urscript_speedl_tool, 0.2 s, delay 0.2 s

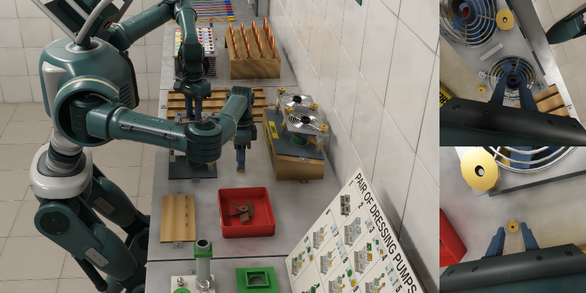R 62 906 1453, 1 100 -1, -7 1 100, 34. L -82 841 1628, 0 100 1, -75 -1 67, 27. Base. Camera 942, 0 51 86, 100 0 0

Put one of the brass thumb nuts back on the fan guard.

speedl(in_tool([-0.001, 0.000, 0.017, 0.00, 0.00, 0.00]), a=5) # right
rq_move(177) # right
speedl(in_tool([0.000, 0.000, 0.000, 0.00, 0.00, 0.00]), a=5) # left
rq_move(255) # left
set_base([0.000, 0.000, 0.00])
